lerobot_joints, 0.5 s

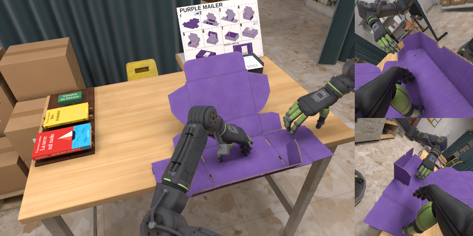R joints 81 37 -62 92 103 -79 -35, 486 -84 865, 6 4 -100, 3 100 4, 84, tips 15 -2 125, 21 95 126, 4 98 126, -13 99 122, -28 99 105. L joints 67 46 -50 95 99 -83 -45, 480 167 817, 8 -1 -100, -4 100 -1, 71, tips 14 -3 124, 20 -89 125, 4 -89 125, -12 -90 121, -27 -92 108. Torso joints 221. Base. Camera -29 443 1461, 75 -15 -64, -24 -97 -6
{"right_j1.pos": 80.8, "right_j2.pos": 36.9, "right_j3.pos": -61.9, "right_j4.pos": 91.8, "right_j5.pos": 103.0, "right_j6.pos": -78.6, "right_j7.pos": -35.5, "right_grip.pos": 87, "right_thumb_x.pos": 15.2, "right_thumb_y.pos": -2.2, "right_thumb_z.pos": 124.7, "right_index_x.pos": 21.1, "right_index_y.pos": 94.6, "right_index_z.pos": 125.9, "right_middle_x.pos": 4.0, "right_middle_y.pos": 98.3, "right_middle_z.pos": 125.6, "right_ring_x.pos": -12.8, "right_ring_y.pos": 98.7, "right_ring_z.pos": 121.6, "right_little_x.pos": -28.1, "right_little_y.pos": 99.0, "right_little_z.pos": 105.2, "left_j1.pos": 66.7, "left_j2.pos": 46.0, "left_j3.pos": -50.0, "left_j4.pos": 95.5, "left_j5.pos": 98.9, "left_j6.pos": -83.4, "left_j7.pos": -44.7, "left_grip.pos": 74, "left_thumb_x.pos": 14.0, "left_thumb_y.pos": -3.0, "left_thumb_z.pos": 123.7, "left_index_x.pos": 20.4, "left_index_y.pos": -89.1, "left_index_z.pos": 125.2, "left_middle_x.pos": 4.1, "left_middle_y.pos": -88.6, "left_middle_z.pos": 125.1, "left_ring_x.pos": -12.4, "left_ring_y.pos": -90.3, "left_ring_z.pos": 121.2, "left_little_x.pos": -27.3, "left_little_y.pos": -91.6, "left_little_z.pos": 108.4, "t1.pos": 220.9, "forward.pos": 0.0, "left.pos": 0.0, "turn_left.pos": 0.0}

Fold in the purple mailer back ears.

{"right_j1.pos": 83.3, "right_j2.pos": 23.6, "right_j3.pos": -68.3, "right_j4.pos": 86.5, "right_j5.pos": 96.9, "right_j6.pos": -75.2, "right_j7.pos": -29.0, "right_grip.pos": 76, "right_thumb_x.pos": 15.1, "right_thumb_y.pos": 1.9, "right_thumb_z.pos": 124.6, "right_index_x.pos": 21.1, "right_index_y.pos": 93.0, "right_index_z.pos": 125.9, "right_middle_x.pos": 4.0, "right_middle_y.pos": 92.9, "right_middle_z.pos": 125.6, "right_ring_x.pos": -12.8, "right_ring_y.pos": 91.3, "right_ring_z.pos": 121.6, "right_little_x.pos": -27.7, "right_little_y.pos": 92.8, "right_little_z.pos": 108.2, "left_j1.pos": 69.2, "left_j2.pos": 47.3, "left_j3.pos": -50.9, "left_j4.pos": 94.9, "left_j5.pos": 100.6, "left_j6.pos": -85.5, "left_j7.pos": -43.6, "left_grip.pos": 71, "left_thumb_x.pos": 14.8, "left_thumb_y.pos": -5.3, "left_thumb_z.pos": 124.1, "left_index_x.pos": 21.3, "left_index_y.pos": -87.6, "left_index_z.pos": 124.9, "left_middle_x.pos": 4.1, "left_middle_y.pos": -88.8, "left_middle_z.pos": 125.1, "left_ring_x.pos": -12.4, "left_ring_y.pos": -90.1, "left_ring_z.pos": 121.2, "left_little_x.pos": -27.2, "left_little_y.pos": -91.6, "left_little_z.pos": 108.4, "t1.pos": 220.2, "forward.pos": -0.1, "left.pos": 0.0, "turn_left.pos": 0.0}
